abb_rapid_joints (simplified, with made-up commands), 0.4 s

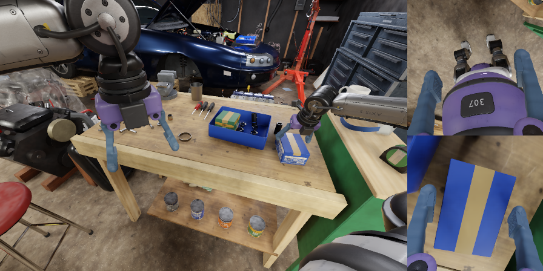R joints 55 96 -67 104 -105 64 -130, 409 -606 74, 27 -20 -94, -60 -80 0, 100. L joints 110 5 -83 94 -70 97 -89, 373 -50 270, 0 0 -100, 0 -100 0, 100. Torso joints 286. Camera 117 -41 489, 70 -37 -61, -47 -88 0
T_ROB_R: MoveAbsJ [54.7,96.2,-66.8,103.9,-104.7,64.1,-129.8], v10, fine, tool0;
T_ROB_R: g_MoveTo 100.0;
T_ROB_L: MoveAbsJ [109.5,4.7,-83.5,93.6,-70.0,96.5,-88.8], v10, fine, tool0;
T_ROB_L: g_MoveTo 100.0;
Set_torso [286.4];

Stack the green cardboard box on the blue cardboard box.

T_ROB_R: MoveAbsJ [61.9,88.1,-60.7,101.0,-105.6,79.7,-127.1], v200, fine, tool0;
T_ROB_L: MoveAbsJ [109.4,4.7,-83.5,93.6,-70.1,96.4,-88.9], v10, fine, tool0;
Set_torso [287.6];
